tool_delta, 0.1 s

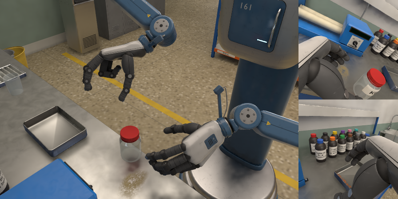R -151 500 716, -31 82 -48, -95 -27 17, 95, tips 21 8 177, 34 124 178, 9 125 178, -14 57 94, -30 55 85. L 32 628 593, -80 48 37, 42 0 91, 112, tips 21 0 176, 30 -133 178, 6 -133 178, -18 -134 173, -39 -133 153. Camera 1589, -1 60 80, 100 1 0

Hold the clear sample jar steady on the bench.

done
